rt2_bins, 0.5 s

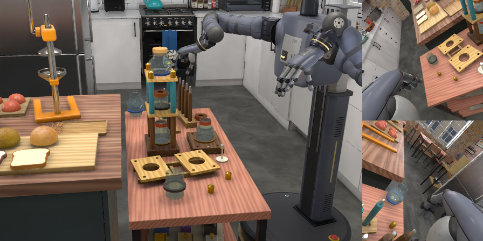R 491 -283 224, 18 -15 -97, 80 -56 23, 40, tips 15 20 124, 24 74 125, 6 74 125, -10 41 66, -21 39 60. L 367 409 321, 0 0 -100, -100 0 0, 96, tips 15 12 123, 21 -106 124, 4 -106 125, -13 -107 122, -28 -104 102. Base. Camera 1113 1462 699, -31 -88 -36, -94 33 0

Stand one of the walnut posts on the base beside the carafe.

0 128 120 118 126 124 119 150 128 128 128 128 128 128 128 128 128 128 128 128 128 128 128 128 128 128 128 128 128 0 128 128 128 128 128 128 128 128 128 128 128 128 128 128 128 128 128 128
